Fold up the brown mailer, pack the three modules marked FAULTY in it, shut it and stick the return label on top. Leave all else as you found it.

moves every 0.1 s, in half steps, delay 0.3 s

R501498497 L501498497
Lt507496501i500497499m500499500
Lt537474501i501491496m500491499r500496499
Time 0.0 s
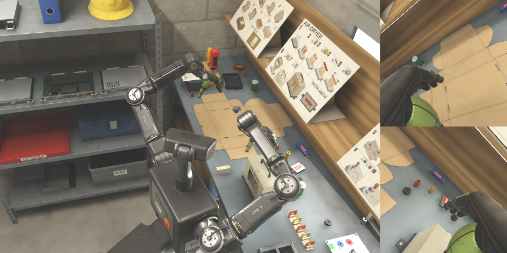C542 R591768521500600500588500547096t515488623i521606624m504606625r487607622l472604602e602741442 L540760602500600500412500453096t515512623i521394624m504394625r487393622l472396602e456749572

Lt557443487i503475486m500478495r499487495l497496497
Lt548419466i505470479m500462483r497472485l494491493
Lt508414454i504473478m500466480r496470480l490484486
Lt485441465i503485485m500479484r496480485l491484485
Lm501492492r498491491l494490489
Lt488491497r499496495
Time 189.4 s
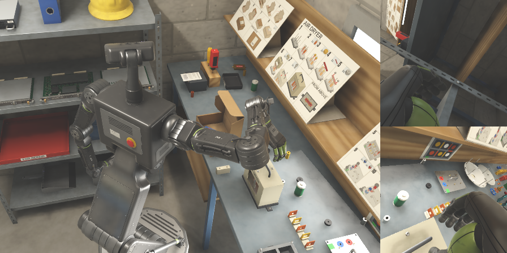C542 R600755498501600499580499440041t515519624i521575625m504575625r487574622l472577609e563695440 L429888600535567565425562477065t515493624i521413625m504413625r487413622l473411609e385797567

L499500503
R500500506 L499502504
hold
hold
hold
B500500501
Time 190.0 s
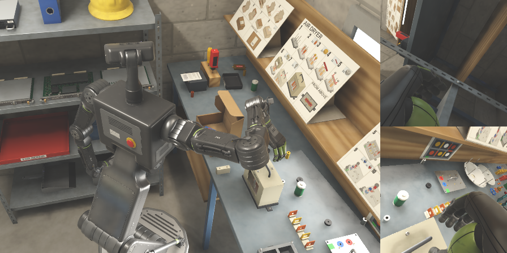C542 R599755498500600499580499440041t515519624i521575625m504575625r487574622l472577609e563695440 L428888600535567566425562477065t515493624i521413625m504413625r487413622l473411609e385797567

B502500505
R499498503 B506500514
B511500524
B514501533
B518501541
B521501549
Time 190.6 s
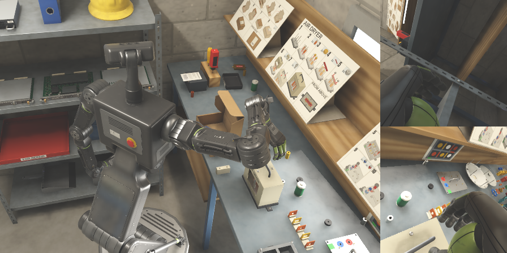C542 R600754502501600499581499441041t515519624i521575625m504575625r487574622l472577609e565695443 L427888600534567566425562476065t515493624i521413625m504413625r487413622l473411609e385797567

B524502556
B527502563
B529502568
B531503572
B532503576
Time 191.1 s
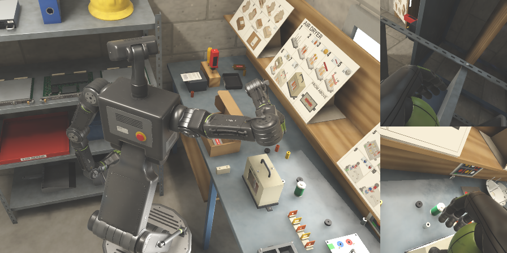C542 R605755535500600499590499456041t515519624i521575625m504575625r487574622l472577609e580695472 L418888603522567571430562463065t515493624i521413625m504413625r487413622l473411609e381797563

L499502503499498498500 B533503578
B534503580
L500500500500500500500 B534503580
B533503578
B532503575
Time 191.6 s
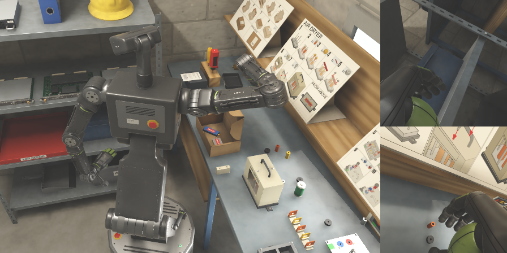C542 R599755591501600499598499483041t515519624i521575625m504575625r487574622l472577609e594695523 L401888604501567574444562445065t515493624i521413625m504413625r487413622l473411609e378797555

B531503573
B529502568
B527502563
B524502557
B521502549
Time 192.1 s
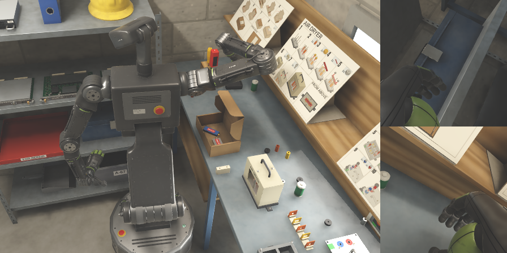C542 R577755646501600499599499512041t515519624i521575625m504575625r487574622l472577609e592695579 L384888600479567571463562431065t515493624i521413625m504413625r487413622l473411609e376797546

B518501542
B514500533
L499498498 B510500524
B506500515
hold
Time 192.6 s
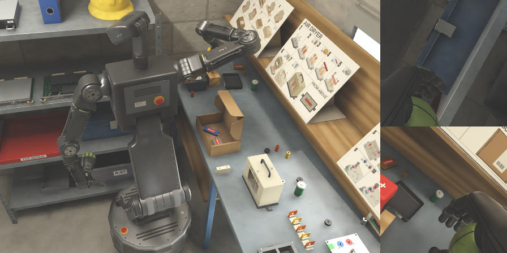C542 R554755677501600499595499531041t515519624i521575625m504575625r487574622l472577609e580695616 L373888594466567566477562425065t515493624i521413625m504413625r487413622l473411609e376797539

hold
hold
hold
hold
hold
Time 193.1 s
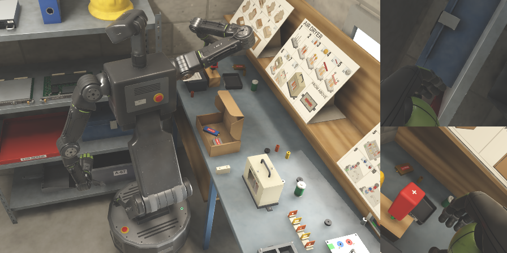C542 R545755686501600500593499538041t515519624i521575625m504575625r487574622l472577609e577695625 L370888591462567564482562424065t515493624i521413625m504413625r487413622l473411609e376797537

R498502501 L498504501
R498512501e500514500 L500514500e500514500
R498528501e500532500 L500528500e497530497
R497542499e500542500 L500542500e503542501
R499550498e501544502 L500552500e517550511
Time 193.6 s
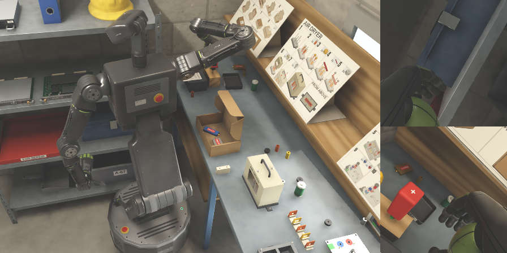C542 R545755685501600500593499537041t515519624i521575625m504575625r487574622l472577609e577695625 L370889591462567564482562424065t515493624i521413625m504413625r487413622l473411609e377798538

R498546501e501542502 L498548501e511548507
R497540503e500542500 L498542501e500542500
R498538501e500540500 L498540501e497540499
R497540499e500542500 L500540500e500540500
R498538501e500540500 L500540500e500540500
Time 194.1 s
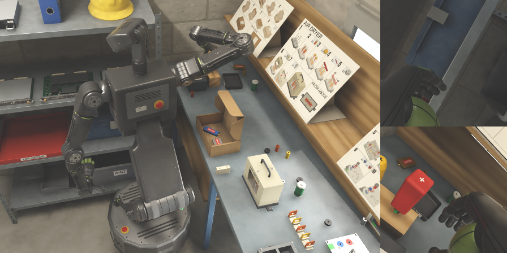C542 R545767685501600500593499537041t515519624i521575625m504575625r487574622l472577609e577706625 L370900591462567564482562424065t515493624i521413625m504413625r487413622l473411609e379809539

R498538501e500540500 L500540500e499540498
R498532501e499538498 L498532501e489534493
R496518501e499530498 L498520501e478522487
hold
hold
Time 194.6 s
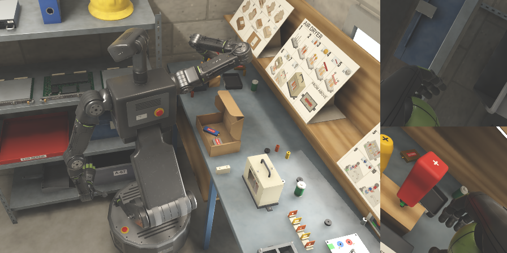C542 R546778685501600500593499537041t515519624i521575625m504575625r487574622l472577609e577717625 L370911591462567564482562424065t515493624i521413625m504413625r487413622l473411609e379821539

hold
R499502503
hold
R515506505502496495500t500489500i500511500m500511500r500512500l500511500
R550518516510488486500t500485500i500516500m500516500r500516500l501513499
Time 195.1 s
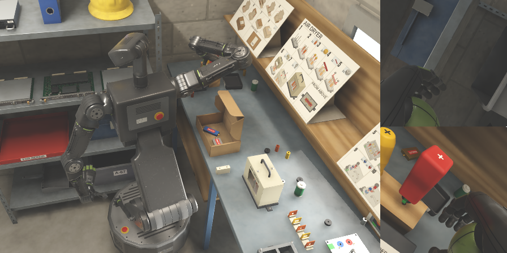C542 R545780685501600500593499537041t515519624i521575625m504575625r487574622l472577609e577721625 L370914591462567564482562424065t515493624i521413625m504413625r487413622l473411609e376823537

R576526523517480481500t500487500l501509499
R583528523520478478500i500506500
R585526525520478478500l500502500
R589526528520478480500l500503499
R590524527520480480500
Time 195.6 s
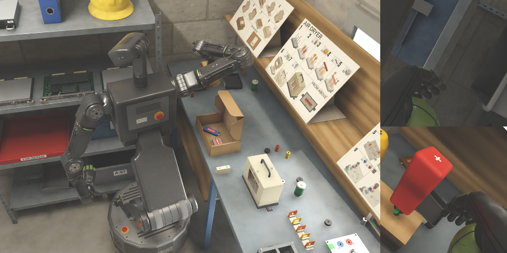C542 R556784689509599507589489545068t515506625i521589625m504589625r487589622l473589609e577718618 L370914591462567564481562424065t515493624i521413625m504413625r487413622l473411609e376823537

R594522526520480480500
R597516527519480481500
R599510526515484482500
R596502529511488483500
R592492537507492485500e507514508
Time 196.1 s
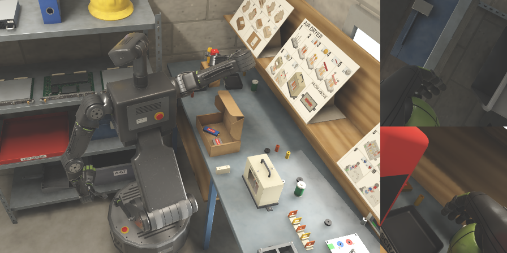C542 R581791696524593529574463557072t515503624i521591625m504590625r487590622l473592608e577717608 L370914591462567564482562424065t515493624i521413625m504413625r487413622l473411609e376823537

R572490536504496488500
R535494519
hold
hold
hold
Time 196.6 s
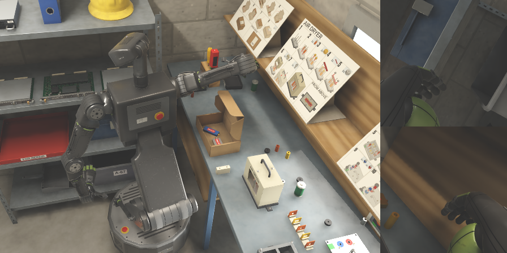C542 R607792705533586539561449560072t515503624i521591625m504590625r487590622l473592608e579721608 L370914591462567564481562424065t515493624i521413625m504413625r487413622l473411609e377823537

hold
R516498533498498494500
R532498565495496491500
R521500582493496492500
R501500585493496492500
